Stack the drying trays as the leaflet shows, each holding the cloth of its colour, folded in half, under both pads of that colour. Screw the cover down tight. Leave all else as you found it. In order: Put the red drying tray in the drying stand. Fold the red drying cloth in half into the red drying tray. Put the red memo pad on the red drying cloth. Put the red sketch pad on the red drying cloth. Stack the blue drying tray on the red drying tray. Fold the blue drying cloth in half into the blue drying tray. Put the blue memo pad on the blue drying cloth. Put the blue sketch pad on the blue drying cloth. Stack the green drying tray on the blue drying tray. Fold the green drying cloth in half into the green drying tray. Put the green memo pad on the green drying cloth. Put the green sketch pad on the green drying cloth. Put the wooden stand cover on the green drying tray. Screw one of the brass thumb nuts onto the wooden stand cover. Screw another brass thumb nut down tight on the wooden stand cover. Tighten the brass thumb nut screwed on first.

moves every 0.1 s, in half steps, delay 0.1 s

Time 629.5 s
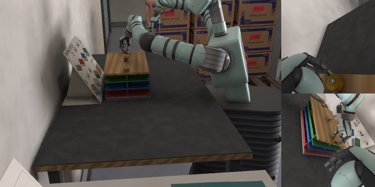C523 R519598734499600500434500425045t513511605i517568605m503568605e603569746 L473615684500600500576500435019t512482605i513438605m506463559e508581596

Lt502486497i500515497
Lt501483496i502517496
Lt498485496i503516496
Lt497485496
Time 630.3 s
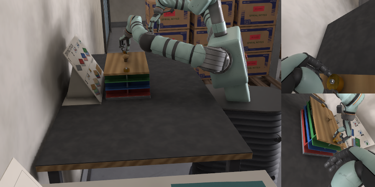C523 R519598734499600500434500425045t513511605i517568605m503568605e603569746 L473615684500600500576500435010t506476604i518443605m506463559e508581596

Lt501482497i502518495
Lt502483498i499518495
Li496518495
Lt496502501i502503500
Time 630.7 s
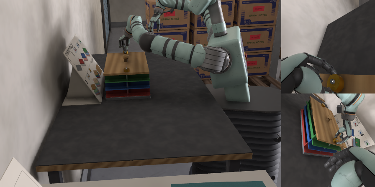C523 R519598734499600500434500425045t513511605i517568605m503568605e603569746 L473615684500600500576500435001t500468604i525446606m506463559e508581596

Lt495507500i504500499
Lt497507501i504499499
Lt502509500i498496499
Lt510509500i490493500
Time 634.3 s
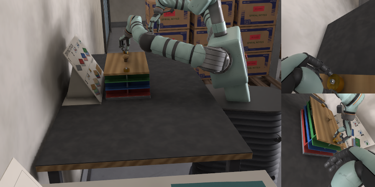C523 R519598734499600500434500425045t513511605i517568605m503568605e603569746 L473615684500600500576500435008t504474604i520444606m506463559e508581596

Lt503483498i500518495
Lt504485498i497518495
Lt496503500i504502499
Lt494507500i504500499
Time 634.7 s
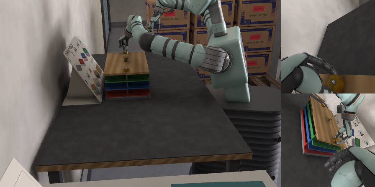C523 R519598734499600500434500425045t513511605i517568605m503568605e603569746 L473615684500600500576500435001t499468604i526446606m506463559e508581596

Lt497508501i502498499
Lt503509501i496495500
Lt512509500i489493500
Lt516507500i484494500
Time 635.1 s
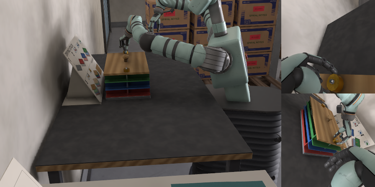C523 R519598734499600500434500425045t513511605i517568605m503568605e603569746 L473615684500600500576500435014t501478605i524441605m506463559e508581596

Lt513503499i488498500
Lt507496499i494506499
Lt503487498i500514498
Lt501483496i502517496
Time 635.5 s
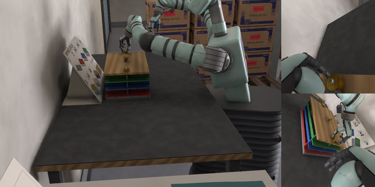C523 R519598734499600500434500425045t513511605i517568605m503568605e603569746 L473615684500600500576500435014t513479604i512442605m506463559e508581596

Lt498485496i503516496
Lt498485496
Lt498485496i504516495
Lt499485496
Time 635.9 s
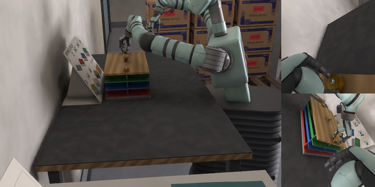C523 R519598734499600500434500425045t513511605i517568605m503568605e603569746 L473615684500600500576500435011t509477604i514443605m506463559e508581596

Lt499484497i504516495
Lt499483497i503517495
Lt500483497
Lt502484498i500518495
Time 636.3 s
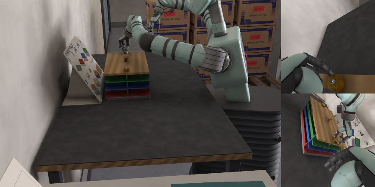C523 R519598734499600500434500425045t513511605i517568605m503568605e603569746 L473615684500600500576500435006t502472604i521444606m506463559e508581596

Lt504485498i498518495
Lt496502501i504504500
Lt495506501i505501500
Lt495510501i504499499
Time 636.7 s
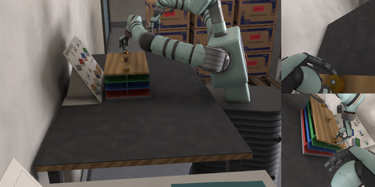C523 R519598734499600500434500425045t513511605i517568605m503568605e603569746 L473615684500600500576500435003t497470604i527446606m506463559e508581596

Lt501509500i499496499
Lt508509500i491494499
Lt515509500i486493500
Lt515506500i486496500
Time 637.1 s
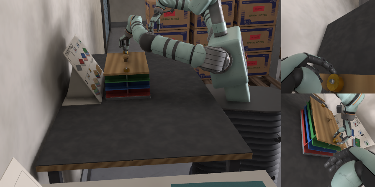C523 R519598734499600500434500425045t513511605i517568605m503568605e603569746 L473615684500600500576500435016t504480605i521440605m506463559e508581596

Lt510499499i492502500
Lt505490498i498511498
Lt501484497i501517497
Lt497484496i502517496
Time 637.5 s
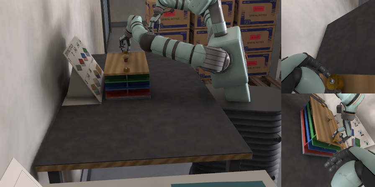C523 R519598734499600500434500425045t513511605i517568605m503568605e603569746 L473615684500600500576500435013t513479604i513442605m506463559e508581596

hold
Lt498485496
Lt499485496i504516495
Lt498484496i505516495
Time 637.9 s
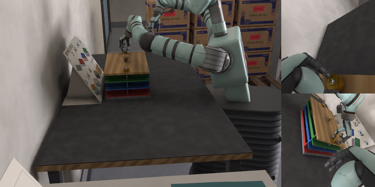C523 R519598734499600500434500425045t513511605i517568605m503568605e603569746 L473615684500600500576500435011t509477604i513443605m506463559e508581596

Lt499483497i505517495
Lt499483497
Lt501483498i501518495
Lt503484498i499518495
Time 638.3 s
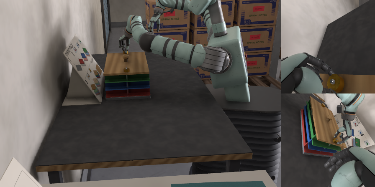C523 R519598734499600500434500425045t513511605i517568605m503568605e603569746 L473615684500600500576500435005t502471604i522445606m506463559e508581596

Lt496500501i504505500
Lt496504500i504502499
Lt495507500i503500499
Lt498507500i500498499
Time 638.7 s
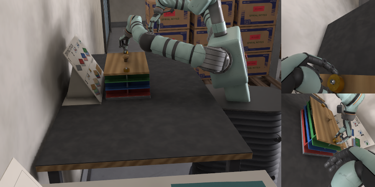C523 R519598734499600500434500425045t513511605i517568605m503568605e603569746 L473615684500600500576500435006t497473604i529446605m506463559e508581596

Lt505508501i494495500
Lt513509500i488493500
Lt517507500i485494500
Lt512502499i489499500
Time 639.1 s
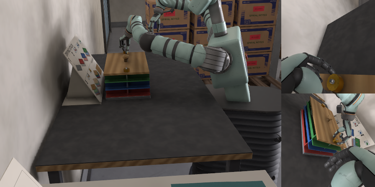C523 R519598734499600500434500425045t513511605i517568605m503568605e603569746 L473615684500600500576500435018t508482605i518439605m506463559e508581596

Lt506493499i495507499
Lt502485497i500515497
Lt501483496i502517496
Lt498485496i503516496
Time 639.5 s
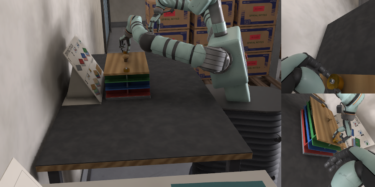C523 R519598734499600500434500425045t513511605i517568605m503568605e603569746 L473615684500600500576500435013t513478604i512443605m506463559e508581596

Lt497485496
Li503516495
Lt498484496i504516495
Lt499484497
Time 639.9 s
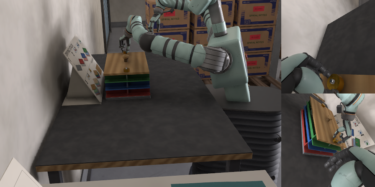C523 R519598734499600500434500425045t513511605i517568605m503568605e603569746 L473615684500600500576500435011t508476604i515443605m506463559e508581596

Lt499483497i504517495
Lt500483497i502518495
Lt502483498i501518495
Li498518495
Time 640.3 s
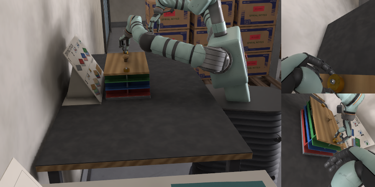C523 R519598734499600500434500425045t513511605i517568605m503568605e603569746 L473615684500600500576500435004t501471604i524445606m506463559e508581596

Lt496502500i504503499
Lt494506500i504500499
Lt495507500i503499499
Lt501508501i497496500
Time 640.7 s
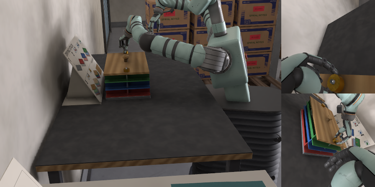C523 R519598734499600500434500425045t513511605i517568605m503568605e603569746 L473615684500600500576500435007t496474604i529445605m506463559e508581596

Lt510509500i490494500
Lt516508500i485494500
Lt515504500i487497500
Lt509498499i493504499
